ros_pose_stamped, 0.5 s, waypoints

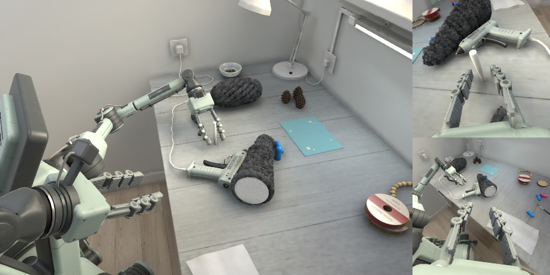R 393 137 318, 4 82 -57, 95 -20 -23, 43. L 247 616 32, 69 -43 -57, -53 -85 0, 43. Camera 687 -90 718, -43 64 -64, 84 53 -4
right_pose: {position: {x: 0.3933, y: 0.1366, z: 0.3182}, orientation: {x: -0.721, y: -0.516, z: -0.287, w: 0.362}}
right_gripper: {position: 0.0426}
left_pose: {position: {x: 0.2468, y: 0.6161, z: 0.0324}, orientation: {x: 0.853, y: -0.244, z: 0.444, w: 0.128}}
left_gripper: {position: 0.0427}

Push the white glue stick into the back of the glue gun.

right_pose: {position: {x: 0.3933, y: 0.1367, z: 0.3180}, orientation: {x: -0.721, y: -0.516, z: -0.287, w: 0.362}}
right_gripper: {position: 0.0296}
left_pose: {position: {x: 0.2467, y: 0.6162, z: 0.0324}, orientation: {x: 0.853, y: -0.244, z: 0.444, w: 0.128}}
left_gripper: {position: 0.0004}
